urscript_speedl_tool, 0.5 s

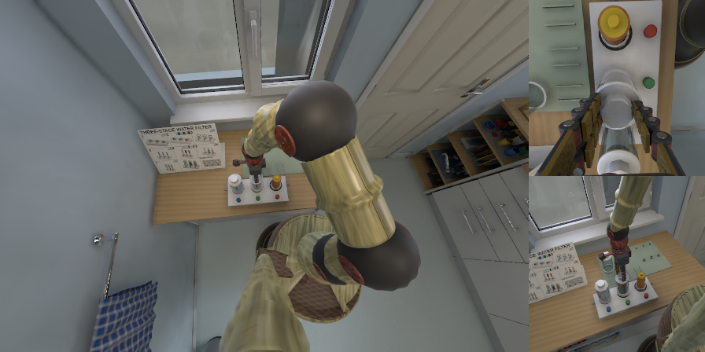R -40 847 326, 0 100 0, 10 0 -99, 40. Camera 1065, 0 93 36, 100 0 0

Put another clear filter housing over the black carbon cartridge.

speedl(in_tool([-0.001, 0.001, 0.001, 0.00, 0.00, 1.35]), a=5)
rq_move(144)
